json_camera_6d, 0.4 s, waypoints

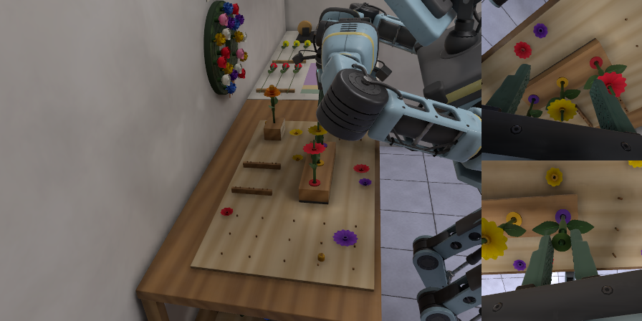R 239 -161 1258, -2 84 54, 9 -54 84, 22. L 279 -112 1080, 10 84 53, -88 33 -34, 71. Base. Camera 1545, -10 -84 -53
{"right": {"position": [0.239, -0.161, 1.258], "rotation": [-0.996, -0.065, 0.067, 0.092, -0.541, 0.836], "gripper": 0.022}, "left": {"position": [0.279, -0.112, 1.080], "rotation": [0.461, 0.432, -0.775, -0.881, 0.326, -0.343], "gripper": 0.071}, "base": [0.000, 0.000, 0.000]}

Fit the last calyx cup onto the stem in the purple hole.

{"right": {"position": [0.241, -0.140, 1.271], "rotation": [-0.996, -0.065, 0.067, 0.092, -0.541, 0.836], "gripper": 0.016}, "left": {"position": [0.278, -0.112, 1.080], "rotation": [0.461, 0.432, -0.775, -0.881, 0.326, -0.343], "gripper": 0.071}, "base": [0.000, 0.000, 0.000]}
